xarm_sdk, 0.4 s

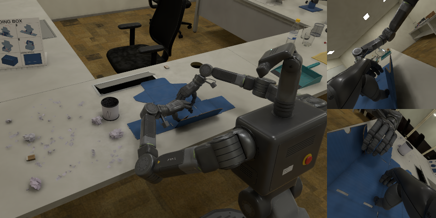R 614 -40 17, 1 0 -100, 8 100 0, 45, tips 15 17 124, 21 77 125, 4 76 125, -12 77 122, -28 79 109. L 508 45 54, 0 -64 -77, 1 77 -64, 52, tips 14 -13 124, 21 -80 125, 4 -80 125, -12 -81 122, -28 -83 109. Base. Camera -370 760 963, 66 -43 -61, -51 -86 6
right.set_servo_cartesian([613.5, -40.3, 17.0, 179.8, 0.3, 175.3])
right.set_gripper_position(394)
right.move_thumb(15.4, 17.1, 123.8)
right.move_index(21.0, 76.7, 124.9)
right.move_middle(4.1, 76.5, 124.9)
right.move_ring(-12.4, 77.4, 121.7)
right.move_little(-27.5, 79.0, 108.9)
left.set_servo_cartesian([508.2, 45.3, 54.1, -140.2, 0.1, 179.5])
left.set_gripper_position(460)
left.move_thumb(14.0, -13.4, 124.2)
left.move_index(21.0, -80.4, 125.2)
left.move_middle(4.1, -80.2, 125.1)
left.move_ring(-12.5, -80.9, 121.6)
left.move_little(-27.8, -82.6, 109.2)
base.move(0.0, 0.0, 0.0)

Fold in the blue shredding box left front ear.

right.set_servo_cartesian([611.2, -41.5, 2.1, 180.0, 0.0, 175.2])
right.set_gripper_position(260)
right.move_thumb(15.4, 22.6, 123.7)
right.move_index(21.0, 75.2, 125.4)
right.move_middle(4.1, 76.0, 125.6)
right.move_ring(-12.4, 77.8, 121.7)
right.move_little(-27.5, 78.9, 108.9)
left.set_servo_cartesian([514.3, 49.8, 55.6, -140.1, 0.0, 179.7])
left.set_gripper_position(443)
left.move_thumb(16.1, -15.0, 125.1)
left.move_index(21.0, -80.5, 125.2)
left.move_ring(-12.4, -80.5, 121.7)
left.move_little(-27.7, -82.6, 109.1)
base.move(0.0, -0.2, 0.0)
